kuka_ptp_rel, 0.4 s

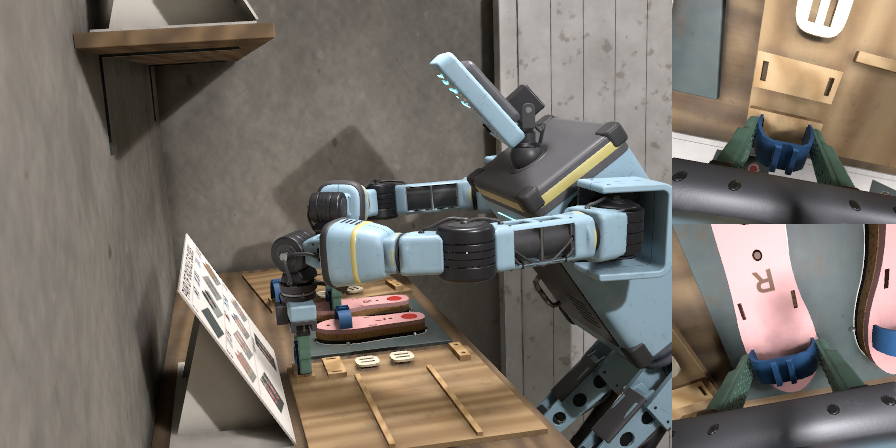R joints 120 22 -80 85 85 -98 62, 567 -93 57, 1 0 -100, -1 100 0, 69. L joints 126 22 -94 57 93 -88 35, 671 204 34, 0 0 -100, -1 100 0, 57. Torso joints 304. Base. Camera 793 1574 559, -14 -97 -19, -99 16 -6

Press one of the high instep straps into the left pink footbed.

R: PTP_REL {A1 -0.88, A2 0.34, A3 -1.38, A4 0.10, A5 -0.54, A6 1.75, A7 -0.20}
R: GRIP(60.7)
L: PTP_REL {A1 2.01, A2 0.10, A3 0.57, A4 1.85, A5 0.87, A6 -2.11, A7 1.77}
L: GRIP(48.2)
SET_torso({t1 0.8})
